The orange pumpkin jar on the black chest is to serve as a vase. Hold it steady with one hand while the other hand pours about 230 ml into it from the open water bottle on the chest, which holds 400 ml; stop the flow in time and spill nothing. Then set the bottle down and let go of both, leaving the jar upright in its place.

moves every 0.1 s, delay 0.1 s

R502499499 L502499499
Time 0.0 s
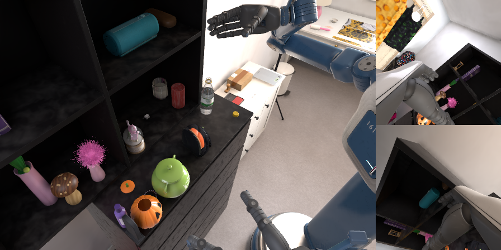C548 R535604457423511438440517578136t521485675i530648677m506649678r482650673l460647646e623668550 L518640306437510577577499563136t521515675i530352677m506351678r482350673l460353646e634733267

R502504497499500498500t500503501i500497501m500496500r500496500l500497501 L500501500499502501500t500497501i500503501m500504500r500504500l500503501
R500511495498500495500t500507501i500493501m500493500r500493500l500495503 L496504502496504502500t500493501i500507501m500507500r500507500l500505503
R499522491497501491500t500510501i500490501m500490500r500490500l500493504 L490510504493507503500t500490501i500510501m500510500r500510500l500507504
R497533487496501487500t500511500i500490500m500490500r500490500 L486514506490510504500t500494502i500503501m500502500r500505500l500504502
R498540484495502485500t500510500i500491500m500489500r500490500l501494503 L483517508488512505500t500482503i500508502m500506501r500504500l500503502
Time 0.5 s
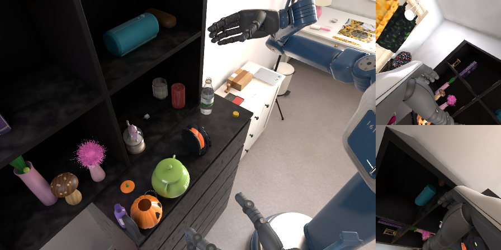C548 R535611455423516438442525578125t521494677i530639678m506640678r482641673l460641649e621669549 L516643308442514581582506558125t522507677i530361678m506360678r482359673l460359649e635732265

R499543483494503483500t500510500i500490500m500489500r500490500l501494503 L481518508487513505500t500499500i500502500m500502500l500499500
R503542482494505483500t500506500i500490500m500489500r500489500l500492503e484495491 L481518509487513505500t500492501i500503500m500503500l500501500
R506541481494506483500t500506500i500496500m500495500r500495500l500491503e488481496 L482517509487512505500t500482501i500507501m500506500
R509539480495508484500t500505500i500497500m500496500r500496500e485476495 L483516510486512506500t500505499i500498499m500500499l500499500
R511537477495509485500t500506500m500499500e475481485 L483517511486513506500t500504499i500498499m500501500l500499500
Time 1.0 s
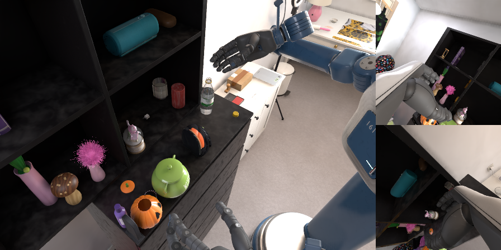C548 R534633447425529441459549577099t521506677i530626678m506626678r482627673l461629654e614668544 L506653313460528587591524534101t521489680i530368680m506365678r482361673l460361650e635726256

R511530473496511488500t500516500i500492500m500495500e465484477 L483515510487512505500t500516497i500494498m500497500l501502501
R509523470497512492500t499500500i500499500m500499500e459487470 L484515508489510504500m500498500l501501501
R508517469498512495500t500496500e460480469 L485513507490509504500
R507513470499510498500e468470474 L488511507492508504500
R506508474500509500500m500501500e476458481 L491507506493507503500
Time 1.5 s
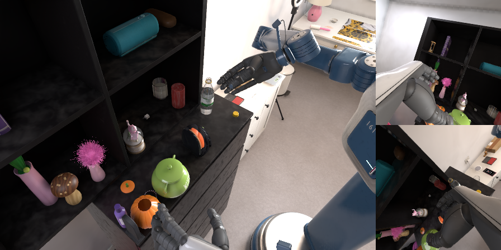C548 R537647435418536455483559579092t521510677i530624678m506623678r482625673l461628654e599659534 L498662318475543586593536509121t521505677i530362678m506362678r482361673l461362651e628719254

R506507478500507502500e482455483 L494506506493505503500e489493503
R506507479500507502500e484453481 L494505506493505503500e486491505
R504513481501508501500e484452477 L493508508493506503500
R501521483503510500500e482452471 L489510509492508503500
R498529486505511499500e483451467 L487512509491508503500
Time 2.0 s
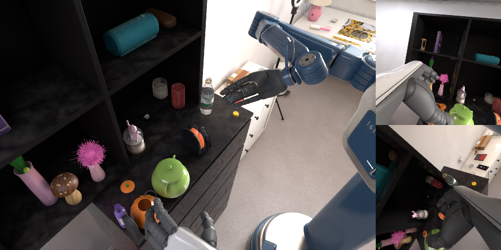C548 R538653424411532468492558581094t521509677i530624678m506624678r482625673l461628654e588637524 L495667322482552583591542494122t521505677i530362678m506362678r482361673l461362651e621714256

R496536492507512498500e483457463 L484513509489510504500
R495543502509513496500e485464463 L483515511488511505500
R496547513510514494500e488472466 L483515514487513506500
R496546522510515494500e490479471 L483516515486513505500
R498543528510515493500e491487475 L483515516485512506500
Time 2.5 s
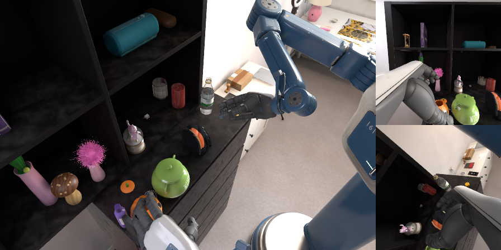C548 R535673426408538494513547587094t521509677i530624678m506624678r482625673l461628654e580616506 L486676326493567574583545467122t521505677i530362678m506362678r482361673l461362651e610706262

R499541532511515493500e491492478 L483515516486512506500
R501538535511515493500e492496480 L483516516486512506500
R502537536511515493500e493497482 L482517515486513505500
R504533537510515493500e494498484 L482517514485513506500
R506530539511516493500e493501485 L483517514485513506500
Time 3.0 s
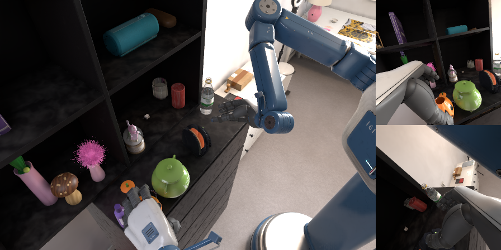C548 R534694444414544525539528588094t521509677i530624678m506624678r482625673l461628654e576612496 L477686333502582557568541439122t521505677i530362678m506362678r482361673l461362651e596693271

R508527540511516494500e493503486 L484516515486512506500
R510525540511515494500e493504486 L484516516486512506500
R511522538510514495500e494504487 L484516515486512506500
R512518535510514495500e493505487 L485515514486512506500
R511515529508512496500e494507491 L489513511488510505500
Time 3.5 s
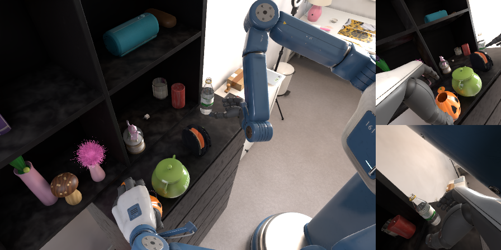C548 R539707465427544553562508578094t521509677i530624678m506624678r482625673l461628654e573612489 L468696339504593536547530417122t521505677i530362678m506362678r482361673l461362651e584677285

R508510521506509496500e495506492 L493508508491507504500
R506506512503505497500 L498504503
L501500501498501501500
R503499499500501500500
hold
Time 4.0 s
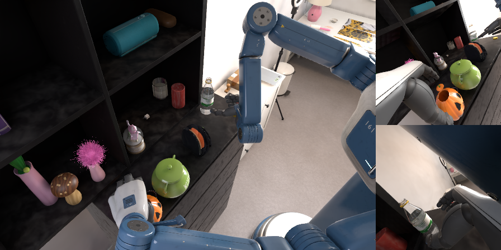C548 R542711474435542564570500571094t521509677i530624678m506624678r482625673l461628654e572613487 L464700342503597526538523411122t521505677i530362678m506362678r482361673l461362651e579666294

hold
hold
hold
R502499500 L505498500
R503498499 L507497500
R503498499
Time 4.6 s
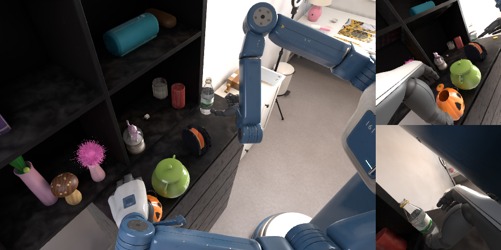C548 R542711474436542564570500571094t521509677i530624678m506624678r482625673l461628654e572613487 L464700342503597526539523411122t521505677i530362678m506362678r482361673l461362651e579666294

hold
hold
hold
hold
R496501506 L503504501
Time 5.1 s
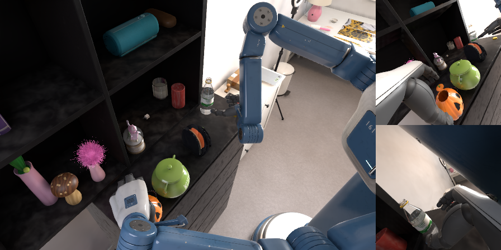C548 R542710474436542564570500571094t521509677i530624678m506624678r482625673l461628654e572613487 L465699342502597526539523411122t521505677i530362678m506362678r482361673l461362651e579667293

R491502512 L503510502500500501500
R486503519 L502517503
R483503521 L501518504
R482503521 L500517504
R483503520t500502500i500499500m500498500r500498500l500496501 L501517504
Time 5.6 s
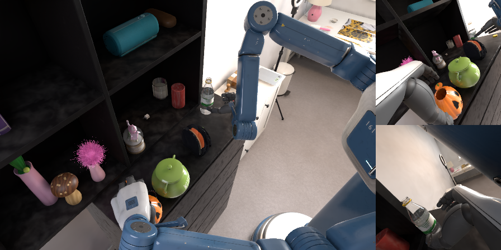C548 R537712480436542564571500571094t521509677i530624678m506624678r482625673l461628654e573614491 L464705343502597526538523411122t521505677i530362678m506362678r482361673l461362651e579670295

R485503518t500505500i500496500m500495500r500495500l500492501 L501516503
R486502515500500500500r500495500 L502515503t500498500i500501500m500502500r500502500l499502501
R487501512t500505500i500496500m500495500r500495500l500495500 L502512502t500495500i500505500m500505500r500505500l500505502
R490501510t500504500i500496500m500495500r500495500l500496500 L502510501t500495500m500505500r500505500l500505502
R495500505t500504500i500496500m500495500r500495500l500496500 L503505500t500495500i500504500m500505500r500505500l500505502
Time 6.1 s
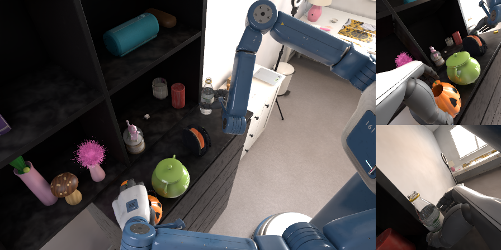C548 R528714490436542564571500571085t522514677i530620678m506619678r482620673l461619655e575614496 L463714345502597526538523411117t521503677i530364678m506364678r482363673l461366652e579672298

R499499501t500504500i500496500m500495500r500495500l500496500 Lt500495500i500504500m500505500r500505500l499504501
Rt500504500i500495500m500495500r500495500l500496500 Lt500495500i500504500m500505500r500505500l499505501
Rt500504500i500495500m500495500r500495500l500496500 L504498498t500495500i500505500m500505500r500505500l500504500
Rt500504500i500495500m500495500r500495500l500496500 Lt499500500i500505500m500505500r500505500
Rt500504500i500495500m500495500r500495500l500496500 Lt500501500i500505500m500505500r500505500
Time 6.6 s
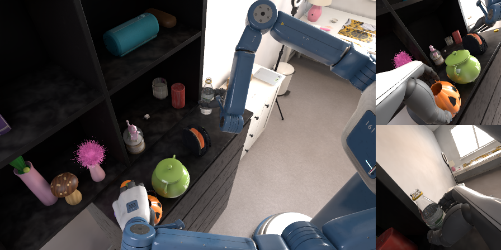C548 R526715491436542564571500571071t522520677i530613678m506611678r482612673l461612655e575614496 L463716345502597526538523411102t522495677i530371678m506372678r482371672l462380657e579672298

Rt500504500i500494500m500495500r500495500l500496500 Li500505500m500505500r500505500
Rt500499500i500494500m500495500r500495500l500496500 Li500505500m500505500r500505500
Ri500494500m500495500r500495500l500496500 Li500505500m500505500r500505500
R503498499i500494500m500495500r500495500l500496500 L506498499t500499500i501500500m499500500r500505500l498490497
Ri500494500m500501500r500495500l500495500 Lt500494500i500501500
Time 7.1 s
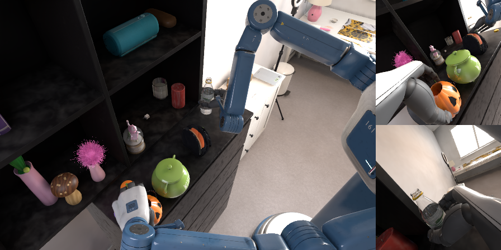C548 R526715491436542564571500571061t522521677i530604678m506603678r483604673l461606655e575614496 L462716345502597526538523411097t522497677i530378678m506379678r482379672l462381657e579672299

Ri500494500m500502500r500495500l500495500 Lt500490501i500502500m500501500l499492498
Rt500504500i500499500m500499500r500495500l500495500 Lt500489501i500504500m501503500
Rt500508499i500498499m500496499 Li500505500
Rt500513499i500496499m500495499r500499500 Lt500491500i500507500m500506500r500501500
Rt501517498i500493498m500496499r500498499 Ll500501500
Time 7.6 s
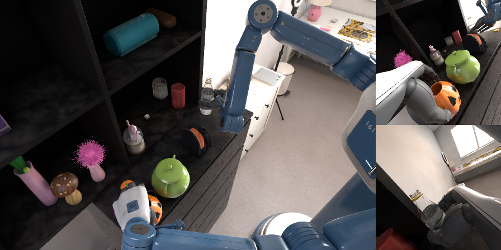C548 R526715491436542564571500571059t522520677i530600678m506601678r482598673l461599655e576614496 L463715345502597526538523411094t521493677i530378678m506377678r483383672l461372655e579673298

Rt501520497i500491498m500495499r500497499
Ri500490498 Li499506500
Rt500520497i500489498m500494499l500498500 Lt500490500i499505500m501504499l500501500
Rm500494499
Rr500497499
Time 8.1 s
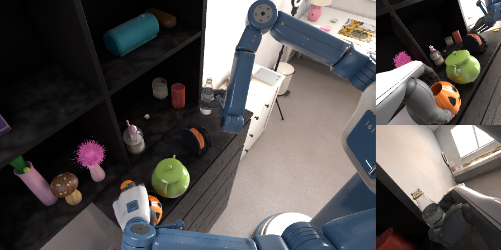C548 R526715491436542564571500571053t522525676i530599678m506600678r482598673l461598655e575614496 L463715345502597526538523411093t521493677i530379678m505378678r483383673l461374655e579673298

hold
R502497498
R505491496500499500500
R510484492500497500500
R516477483500493500500
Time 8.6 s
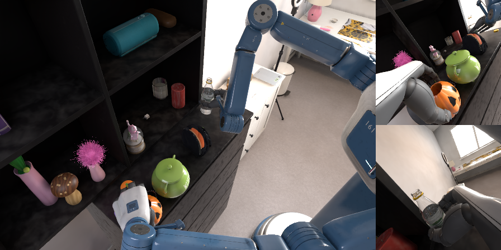C548 R527714491436543564570500571052t521525676i530598678m506599678r482597672l460597655e576614497 L463715345502597526538523411093t522493677i530379678m506378678r483383673l461374655e579673298

R522475474500489500500
R526477463500486500500
R527482455499485500500
R524487449498484500500
R521491448497484499500
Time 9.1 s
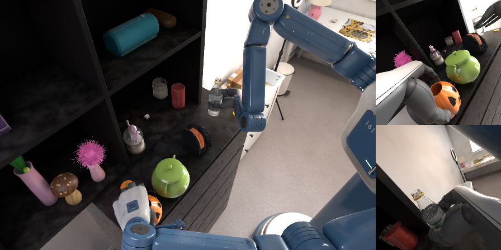C548 R536704476425543549555500584052t521525676i530598678m506599678r482597672l460597655e577605494 L463715345502597526538523411093t521493677i530379678m506378678r483383673l461374655e579673298

R518495447497484499500
R516497446496484498500
R514498445495485497500
R512498445494485496500e495496471
R508499445494485496500e495496474
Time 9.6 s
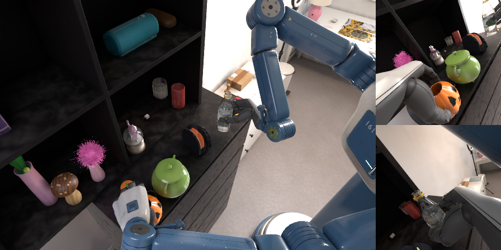C548 R543702449416548525531505595052t521525676i530598678m506599678r482597672l460597655e573603481 L463715345502597526538523411093t521493677i530379678m506378678r483383673l461374655e579672298

R505500445494485496500t503519497i499490498m500494498e496496476
R502500445493486495500e497497480
R499501444493486494500e498497483
R495500444493486493500e499497487
R493500445493486493500e499499491
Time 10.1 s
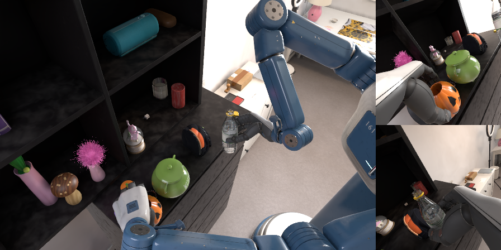C548 R544703420417555500508514599052t521526676i529598678m506599678r482597672l460597655e571601468 L463715345502597526538523411093t521493677i530379678m506378678r483383673l461374655e579673298

R490500446493486492500e499499495
R487500447493486491500e499502498
R483500447493487491500e498504499
R481499448493488491500e498505499
R477499449493488490500e497507500
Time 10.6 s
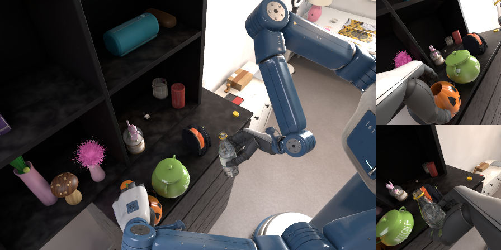C548 R538705392428565476490524596051t521526676i529598678m506599678r482597672l460597655e571601463 L463715345502597526538523411093t521493677i530379678m506378678r483383673l461374655e579673298

R475499450493488489500e497508500
R471499451493489489500
R469500453493490488500
R465499455494491488500
R462500457494492488500
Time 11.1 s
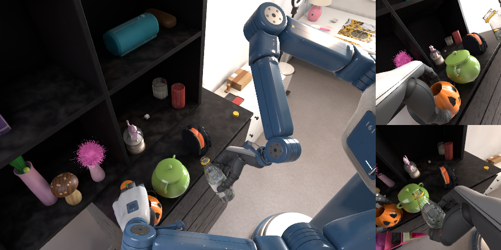C548 R525706367447573458479537590051t522526676i529598678m506599678r482597672l460597655e569604461 L463715345502597526538523411093t521493677i530379678m506378678r483383673l461374655e579673298

R460501459494493488500
R458502461494494487500
R460502466494495487500
R462504473495497488500t501518498
R468505479495499490500
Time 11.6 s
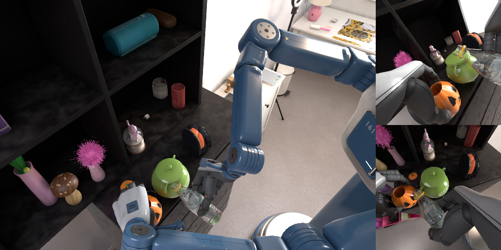C548 R506708346470579446480550584051t522526676i529598678m506599678r482597672l460597655e564615453 L463715345502597526538523411093t521493677i530379678m506378678r483383673l461374655e579673298

R473506484495500492500
R479506490496501494500
R485504494497502496500
R492502498498501498500
hold
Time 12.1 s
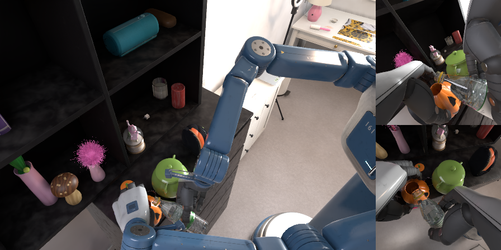C548 R494712338482579442487557581051t522526677i529598678m506599678r482597672l460597655e562626444 L463715345502597526538523411093t521493677i530379678m506378678r483383673l461374655e579673298

hold
Rt500517497
hold
hold
hold
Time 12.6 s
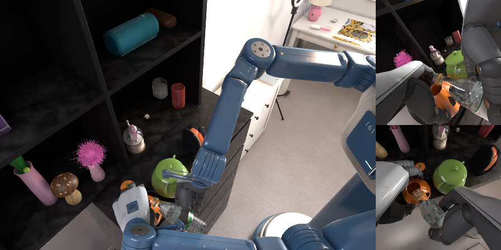C548 R493712337482579441487558581051t522526677i529598678m506599678r482597672l460597655e562626444 L463715345502597526538523411093t521493677i530379678m506378678r483383673l461374655e579673298

R501498503
hold
hold
hold
hold
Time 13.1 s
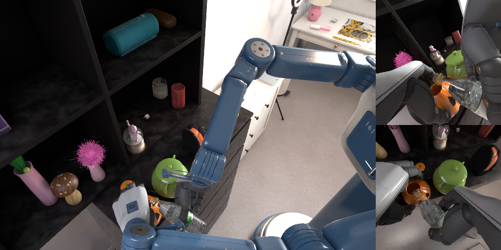C548 R493712338482579441487558581051t522526677i529598678m506599678r482597672l460597655e562626444 L463715345502597526538523411093t521493677i530379678m506378678r483383673l461374655e579673298

hold
hold
hold
hold
R498498501498501494500
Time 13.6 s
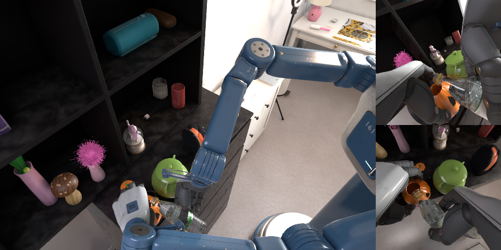C548 R493712338482579441487558581051t522526677i529598678m506599678r482597672l460597655e562626444 L463715345502597526538523411093t521493677i530379678m506378678r483383673l461374655e579673298

R495499500496501488500
R495498500495500485500
R498497501495500485500
R501494502496500486500t501521496i500487497m500492498l500497500
R502491501496500486500 L505498501
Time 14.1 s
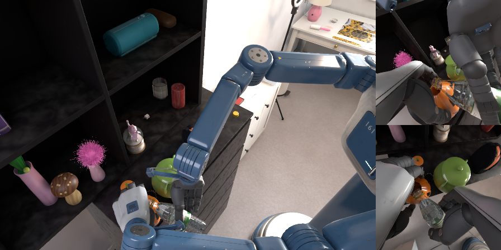C548 R491712337496577437499563577051t522526677i529598678m506599678r482597672l460597655e561632442 L463715345502597526538523411093t521493677i530379678m506378678r483383673l461374655e579673298

R503490501496500488500
R502490501496500489500
R502491502497500491500
R502492501497500493500
R502493501498500495500
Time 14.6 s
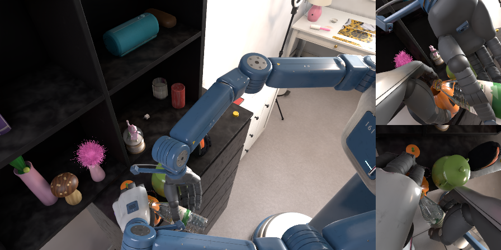C548 R492708337511572432513567573051t522527677i530598678m505599678r482597672l460594655e561637437 L463715345502597526538523411093t521493677i530379678m506378678r483383673l461374655e579674297

R501493502498500495500
R501494502
R501496502499500498500
hold
R502497502
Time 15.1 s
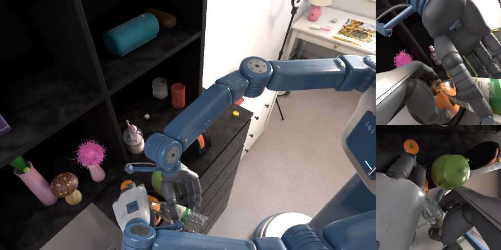C548 R492706337517569430518568571050t522527677i530598678m505599678r482597672l460594655e561638434 L463715345502597526538523411093t521493677i530379678m506378678r483383673l461374655e579674297

R503497502500500499500
hold
R502497501
R502497501500500499500
hold
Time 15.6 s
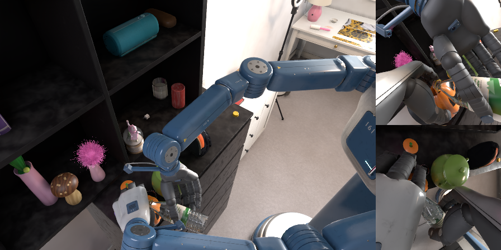C548 R492706337517569430519568571050t522527677i530598678m505599678r482597672l460594655e561638433 L463715345502597526538523411093t521493677i530379678m506378678r483383673l461374655e579674297

R502497502499500499500
hold
R502497503
R502497502500500499500
R502497502
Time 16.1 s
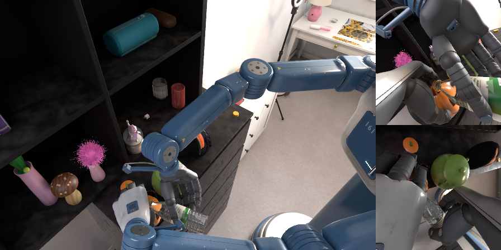C548 R492705337519568429520568571050t522527677i530598678m505599678r482597672l460594655e561639433 L463715345502597526538523411093t521493677i530379678m506378678r483383673l461374655e579674297

R502497501
R502497502499500499500
hold
hold
R503497502500500499500 Lt501491500i500506500m499505500l500501500
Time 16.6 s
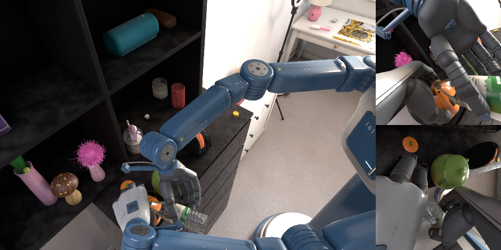C548 R492705337520567429521568570050t522527677i530598678m505599678r482597672l460594655e562639431 L463715345502597526538523411093t521493677i530379678m506378678r483383673l461374655e579674297

hold
R503497501
hold
R502497501499500499500
R502497502
